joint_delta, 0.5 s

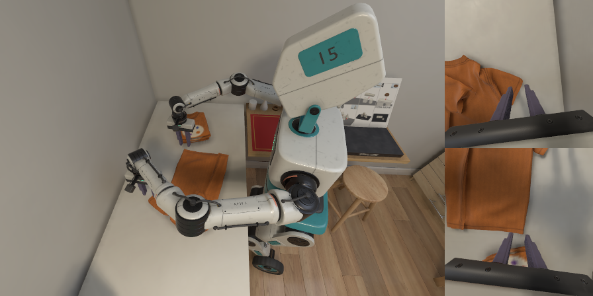R joints 96 9 -105 53 -76 83 -52, 587 -82 847, -1 0 -100, 100 8 -1, 32. L joints 100 30 -109 66 100 -75 -46, 615 239 855, 12 1 -99, 98 19 12, 32. Torso joints 288. Base. Camera 197 559 1675, 17 -62 -77, -96 -29 1

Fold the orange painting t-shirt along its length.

R473473498449498492478500 L434395524259551422311500 B500500500
